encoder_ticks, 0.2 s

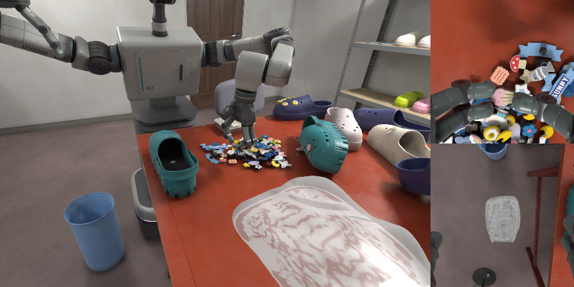R joints 163 64 -114 86 -68 116 113, 529 -390 334, 0 0 -100, 0 100 0, 126, tips 0 -75 146, 12 74 147, -12 74 147. L joints 124 29 -109 72 -68 82 -125, 674 101 65, -6 -10 -99, -96 -26 9, 16, tips 0 18 130, 12 -15 130, -12 -16 131. Torso joints 105. Camera 1209 -194 401, -81 34 -48, 38 92 1
3900,2772,750,3032,1269,3367,3332,126,0,-75,146,12,74,147,-12,74,147,3454,2372,809,2871,1280,2976,629,16,0,18,130,12,-15,130,-12,-16,131,105

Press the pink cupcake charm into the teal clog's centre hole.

3900,2772,751,3031,1269,3367,3332,126,0,-75,146,12,74,147,-12,74,147,3496,2369,802,2899,1289,2975,852,1,0,16,128,12,-13,130,-12,-12,129,105
